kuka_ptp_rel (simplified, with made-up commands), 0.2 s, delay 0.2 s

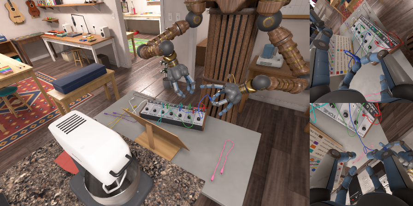R joints 43 66 -78 114 86 -90 -24, 593 -41 342, -8 40 -92, -1 92 40, 52, tips 0 -36 179, 36 0 179, 0 36 179, -36 0 179. L joints 95 43 -110 132 77 -65 49, 485 90 252, 19 -80 -58, -97 -23 0, 4, tips 0 10 163, 116 0 177, 0 -14 164, -116 0 177. Torso joints 432. Base. Camera 1343 325 879, -62 -51 -59, -58 81 -9

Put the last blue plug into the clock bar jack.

R: PTP_REL {A1 2.07, A2 -1.55, A3 0.78, A4 5.25, A5 2.20, A6 1.29, A7 13.90}
R: GRIP(52.0)
L: PTP_REL {A1 -0.02, A2 0.02, A3 0.09, A4 -0.08, A5 0.11, A6 -0.02, A7 -0.08}
L: GRIP(0.0)
